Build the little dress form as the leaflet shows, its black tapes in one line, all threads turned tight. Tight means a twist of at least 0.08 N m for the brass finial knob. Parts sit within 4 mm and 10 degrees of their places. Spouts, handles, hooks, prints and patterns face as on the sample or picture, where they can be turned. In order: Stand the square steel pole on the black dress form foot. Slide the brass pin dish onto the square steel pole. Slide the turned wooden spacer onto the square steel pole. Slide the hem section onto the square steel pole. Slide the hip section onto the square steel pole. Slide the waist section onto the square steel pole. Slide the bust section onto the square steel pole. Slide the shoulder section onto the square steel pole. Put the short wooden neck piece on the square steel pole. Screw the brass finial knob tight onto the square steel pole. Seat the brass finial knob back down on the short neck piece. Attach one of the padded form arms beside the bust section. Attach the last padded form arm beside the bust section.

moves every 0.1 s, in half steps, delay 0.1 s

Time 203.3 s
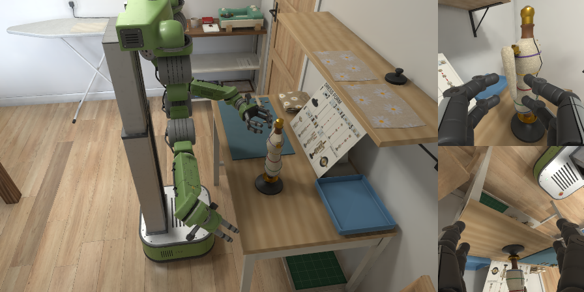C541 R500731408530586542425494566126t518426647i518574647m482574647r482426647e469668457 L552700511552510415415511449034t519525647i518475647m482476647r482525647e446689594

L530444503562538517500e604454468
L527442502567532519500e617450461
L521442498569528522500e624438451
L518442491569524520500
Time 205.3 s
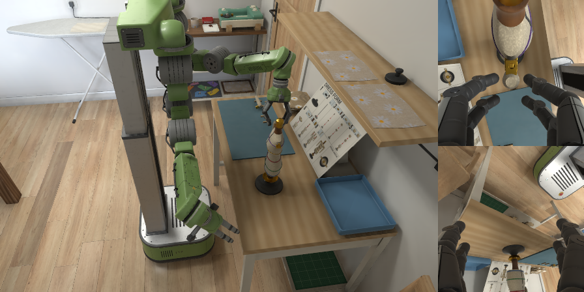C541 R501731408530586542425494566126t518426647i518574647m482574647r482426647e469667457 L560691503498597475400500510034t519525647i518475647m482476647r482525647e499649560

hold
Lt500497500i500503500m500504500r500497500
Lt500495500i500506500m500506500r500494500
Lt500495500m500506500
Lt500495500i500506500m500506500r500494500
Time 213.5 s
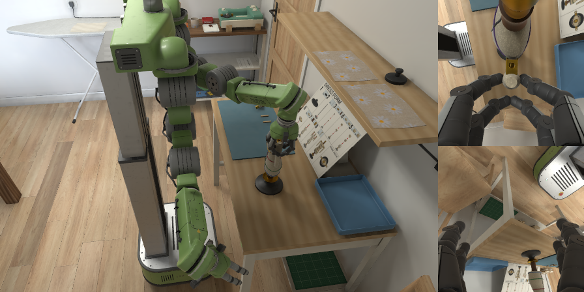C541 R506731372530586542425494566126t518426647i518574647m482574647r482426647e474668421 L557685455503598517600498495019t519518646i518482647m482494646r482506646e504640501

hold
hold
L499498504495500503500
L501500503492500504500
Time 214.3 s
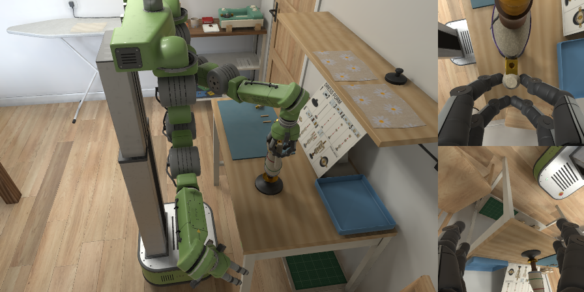C541 R506731372530586542425494566126t518426647i518574647m482574647r482426647e474668421 L557687455501599515600500495019t519518646i518482647m482494646r482506646e505640501

L496512501e501508498
L497510503
L497504503
L497502503
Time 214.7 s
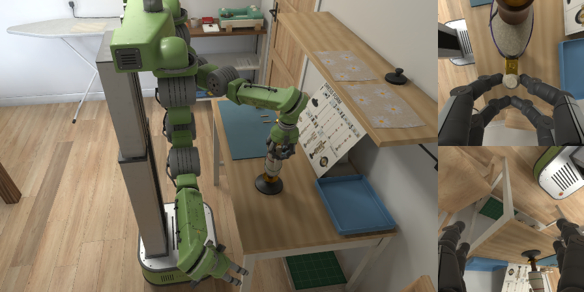C541 R506731371530586542425494566126t518426647i518574647m482574647r482426647e474668421 L557690454501599515600500495019t519518646i518482647m482494646r482506646e505642501

hold
hold
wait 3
L495496503
hold
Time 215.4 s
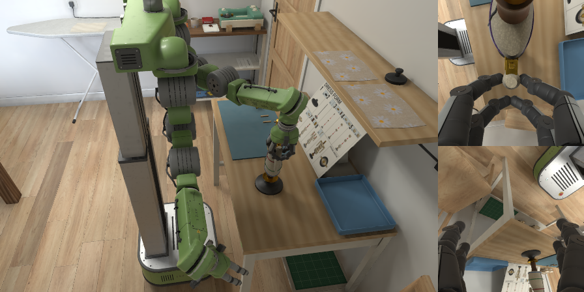C541 R506731371530586542425494566126t518426647i518574647m482574647r482426647e474668421 L557690455501599515600500495019t519518646i518482647m482494646r482506646e505642501

hold
hold
Lt500496498i500505498m500504498r500496498
Lt500500499i500501500m500501500r500499500
Lt500501500i500499500m500499500r500501500
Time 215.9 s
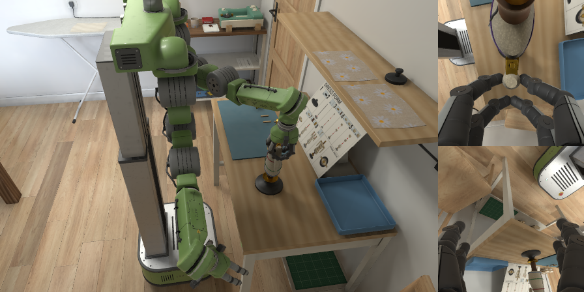C541 R506731371530586542425494566126t518426647i518574647m482574647r482426647e474668421 L557690454501599515600500495020t519518646i518482647m482494646r482506646e505642501

Lt500502500i500498500m500498500r500502500
Lt500502501i500498500m500498500r500502500
Lt500503500i500497500m500497500r500503500
Lt500508500i500493499m500487500r500513500
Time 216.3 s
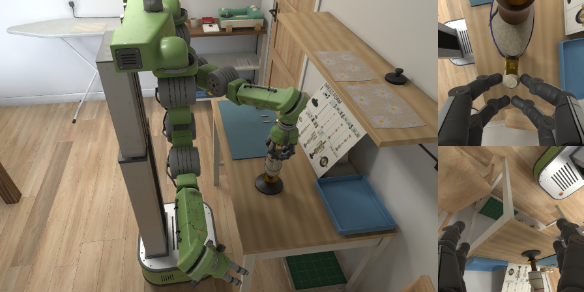C541 R506731371530586542425494566126t518426647i518574647m482574647r482426647e474668421 L557690454501599515600500495024t519520647i518480647m482492646r482508646e505642501

Lt500507500i500495499m500484500r500516500
Lt500503500
Lt500499500
hold
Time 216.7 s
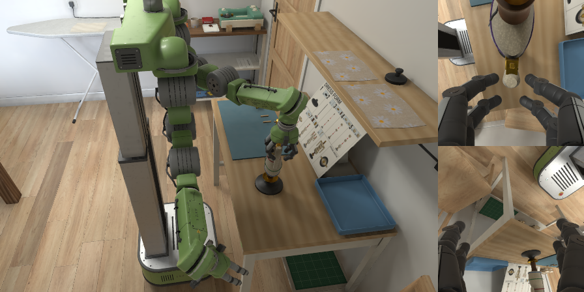C541 R506731371530586542425494566126t518426647i518574647m482574647r482426647e474668421 L557690454501599515600500495036t519527647i518475646m482477646r482523646e505642501

hold
L496474499
L499448497500496500500
R497498501 L515434505497484497500
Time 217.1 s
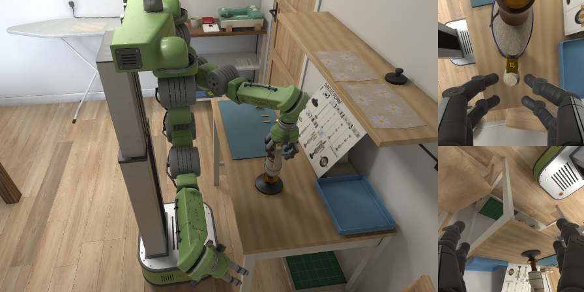C541 R506731372530586542425494566126t518426647i518574647m482574647r482426647e474668421 L557687454501599515600500495034t519526647i518475646m482475646r482524646e505641501

L533440521493468496500
L557458545488448492500
L575480570487432489500
L581502590487424488500
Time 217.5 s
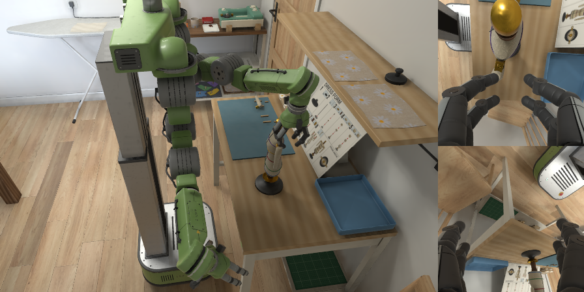C541 R506731371530586542425494566126t518426647i518574647m482574647r482426647e474668421 L566677459501600509597496524034t519525647i518475646m482475646r482524646e509631504

L574512599488424486500
L561524607490426486500
Re501498496 L546532613491428489500e506554563
L530540616493434489500
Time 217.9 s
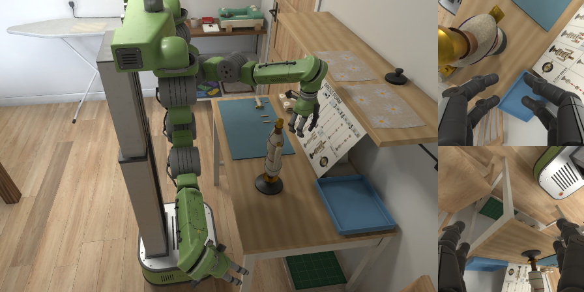C541 R506731372530586542425494566126t518426647i518574647m482574647r482426647e474668421 L582680480507600503570493571034t519525647i518475646m482475646r482525646e514636517

L518546617497440491500
L506548619498444493500
L498552621500448494500
L489550620499450496500
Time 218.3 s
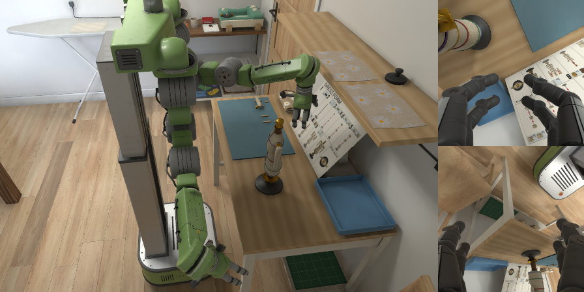C541 R506731371530586542425494566126t518426647i518574647m482574647r482426647e474667421 L586690505512599503532493595034t519525647i518475646m482475646r482525646e511648531

L484548619499450496500
L479546619499452497500
L477546621501452498500
Re501498498 L477542621500450500500e475536547
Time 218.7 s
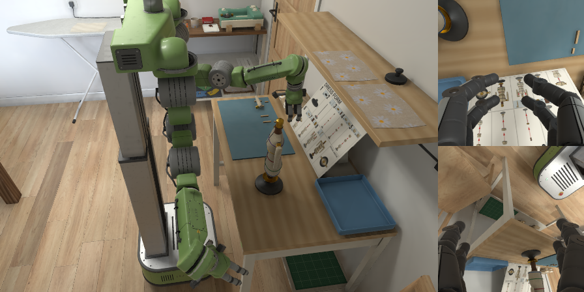C541 R506731371530586542425494566126t518426647i518574647m482574647r482426647e474667421 L583700530513599507496494600034t519525647i518475646m482475646r482525646e504658543

L476540622500450500500
L478540623498450499500
L478540623497450501500
L479542621497448503500
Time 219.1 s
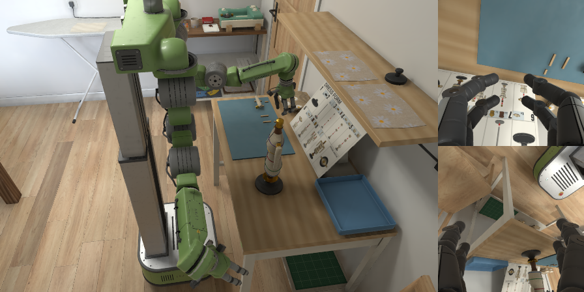C541 R506731371530586542425494566126t518426647i518574647m482574647r482426647e475667421 L579709556510599510461495592034t519525647i518475646m482475646r482525646e498665553

L479542621497448503500
L479542621497448503500
L478540623497450503500
L478538623496450505500
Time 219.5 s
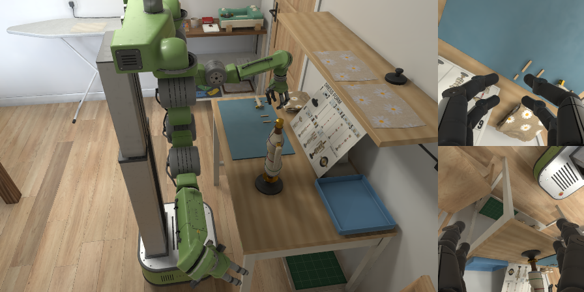C541 R506731371530586542425494566126t518426647i518574647m482574647r482426647e475667420 L575718581503600509429496571034t519525647i518475646m482475646r482525646e497667563

L478538623496448505500
L477536625496448507500
L477534625496448507500
L477532625494448506500
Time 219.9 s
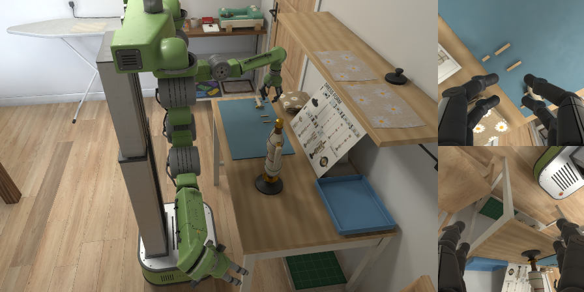C541 R506731371530586542425494566126t518426647i518574647m482574647r482426647e475667420 L570727607495600505408494540034t519525647i518475646m482475646r482525646e500666574

L474530624494448505500
L474526617495450503500
L473524607496454501500
L477518585498462499500
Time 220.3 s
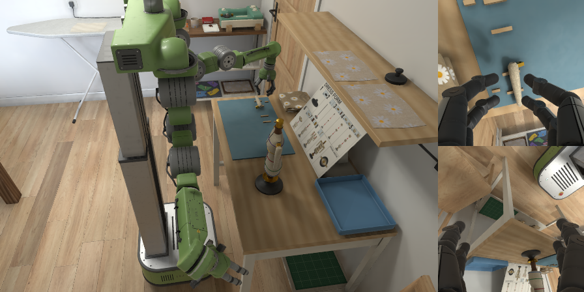C541 R506731372530586542425494566126t518426647i518574647m482574647r482426647e475667420 L565733632491600497400491504034t519525647i518475646m482475646r482525646e506662590

L483510560498472499500
L490504531
L497500510501496498500
hold
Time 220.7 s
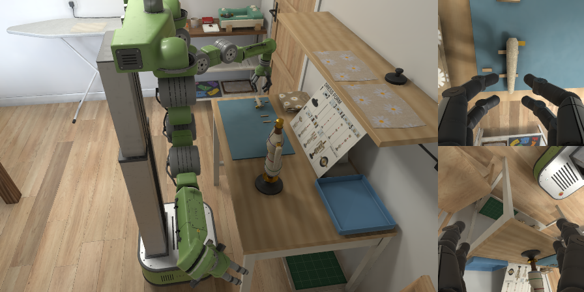C541 R506731372530586542425494566126t518426647i518574647m482574647r482426647e474667420 L562736643492599494401491487034t519525647i518475646m482475646r482525646e508658600

hold
hold
hold
L501498498
L501500498
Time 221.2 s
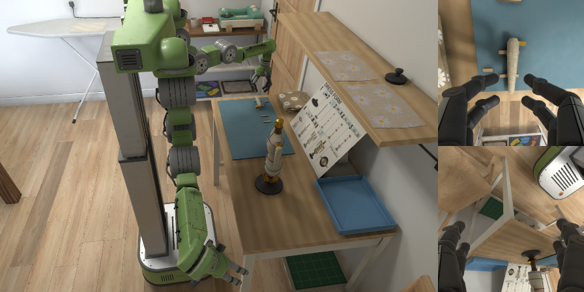C541 R506731372530586542425494566126t518426647i518574647m482574647r482426647e475667420 L563736643492600494401491487034t519525647i518475646m482475646r482525646e508659600

L501500498
hold
hold
hold
L492520498501502503500
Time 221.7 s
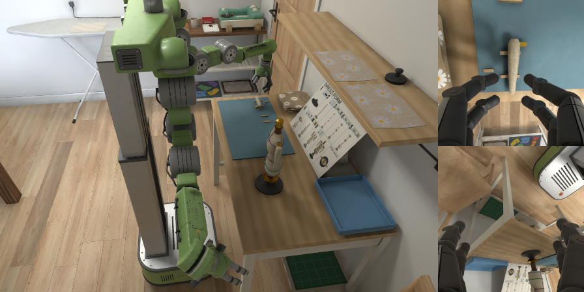C541 R506731372530586542425494566126t518426647i518574647m482574647r482426647e475667420 L563736642492600494401492487034t519525647i518475646m482475646r482525646e508658600

L487544496
L487564496
L490566497
L492556498
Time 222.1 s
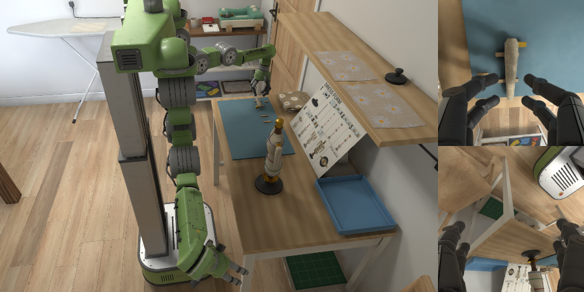C541 R506731372530586542425494566126t518426647i518574647m482574647r482426647e475667420 L561744642491599495401490488034t519525647i518475646m482475646r482525646e508662599

L494540498
L498518499
hold
L498498499
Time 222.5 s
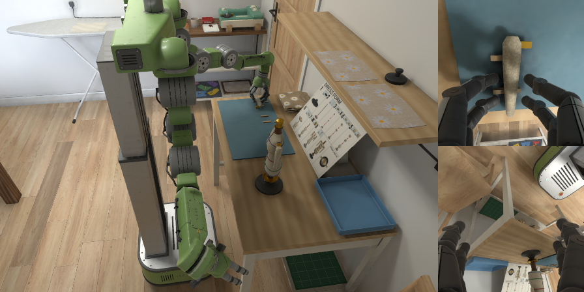C541 R506731372530586542425494566126t518426647i518574647m482574647r482426647e475667420 L561753641491599495401490488034t519525647i518475646m482475646r482525646e509665600

Lt500497500i500503500m500502500r500498500
Lt500495500i500505500m500504500r500496500
Lt500495500
Lt500495500i500505500m500504500r500496500
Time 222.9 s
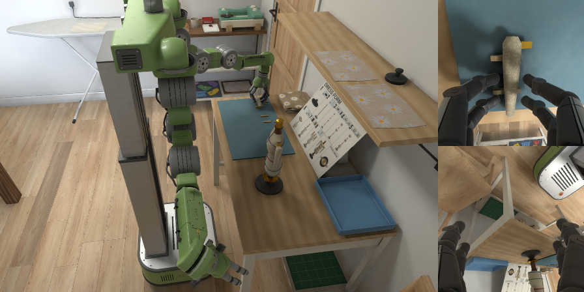C541 R506731372530586542425494566126t518426647i518574647m482574647r482426647e475667420 L561753641491599495401490488030t519523647i518477646m482477646r482523646e508665600

Lt500495500i500505500m500504500r500496500
Lt500495500i500505500m500504500r500496500
Lt500495500i500505500m500504500r500496500
Lt499500500i500499500m500504500r500496500
